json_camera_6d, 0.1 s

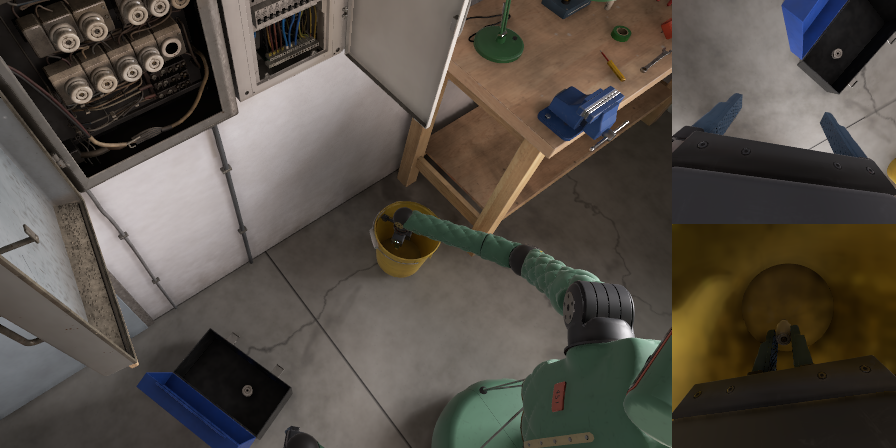R 272 84 2162, -1 52 86, 39 -79 48, 19. L -150 675 1449, -30 43 85, 15 -86 49, 110. Camera 2042, 4 -49 -87
{"right": {"position": [0.272, 0.084, 2.162], "rotation": [-0.923, -0.334, 0.193, 0.385, -0.788, 0.481], "gripper": 0.019}, "left": {"position": [-0.150, 0.675, 1.449], "rotation": [-0.944, -0.268, -0.194, 0.145, -0.861, 0.487], "gripper": 0.110}}

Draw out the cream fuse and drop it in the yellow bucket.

{"right": {"position": [0.268, 0.108, 2.202], "rotation": [-0.922, -0.336, 0.190, 0.386, -0.789, 0.478], "gripper": 0.010}, "left": {"position": [-0.149, 0.675, 1.449], "rotation": [-0.944, -0.268, -0.194, 0.145, -0.862, 0.486], "gripper": 0.110}}
